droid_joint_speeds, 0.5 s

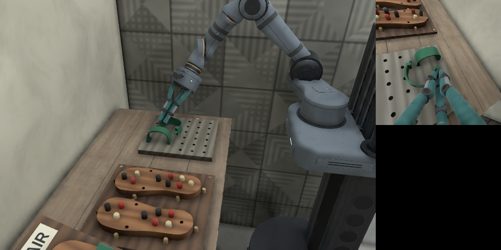R joints 72 -68 38 107 67 41 -16, 599 -21 56, 42 53 -74, 77 22 60, 9. Torso joints 694. Camera 340 926 648, 15 -83 -54, -98 -17 0

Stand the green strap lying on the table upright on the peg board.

[-1.21, 0.90, -0.51, 0.25, -2.08, -0.42, 1.94, 1.00, 0.000]
